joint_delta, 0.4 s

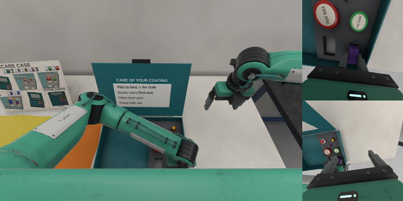R joints 107 62 -116 131 -92 77 -113, 428 -274 324, 1 -1 -100, 1 -100 1, 100. L joints 58 -2 -111 105 53 -82 115, 265 -123 76, 0 0 -100, -2 -100 0, 29. Torso joints 807. Base. Head 0 54. Camera 128 -3 788, 58 0 -82, 0 -100 0

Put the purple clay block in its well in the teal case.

L491501494488491509494492 B500500500
